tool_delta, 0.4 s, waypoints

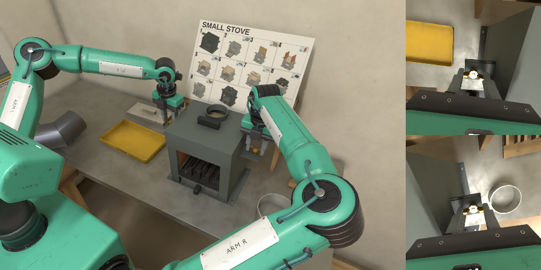R 175 607 600, 0 100 0, 89 0 -46, 39. L -130 607 758, -1 100 0, 83 1 -55, 39. Camera 1581, 0 67 74, 100 1 0

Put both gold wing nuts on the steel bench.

R498500459500500500462 L498499458500500486490
